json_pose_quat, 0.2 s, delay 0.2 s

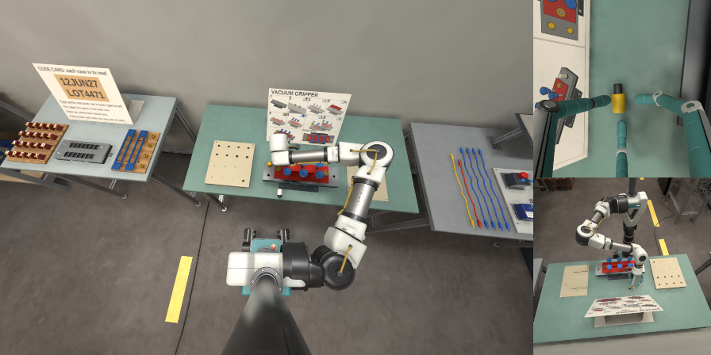R 626 -98 26, 37 -18 -91, -75 52 -40, 40, tips 0 -26 199, 24 14 199, -23 13 199. Base. Camera 103 -5 956, 36 1 -93, 1 -100 0
{"arm": {"position": [0.626, -0.098, 0.026], "rotation": [0.123, -0.460, 0.863, -0.168], "gripper": 0.040, "thumb": [0.000, -0.026, 0.199], "index": [0.024, 0.014, 0.199], "middle": [-0.023, 0.013, 0.199]}, "base": [0.000, 0.000, 0.000]}

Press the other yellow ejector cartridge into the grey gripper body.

{"arm": {"position": [0.619, -0.095, 0.061], "index": [0.023, 0.014, 0.199]}}
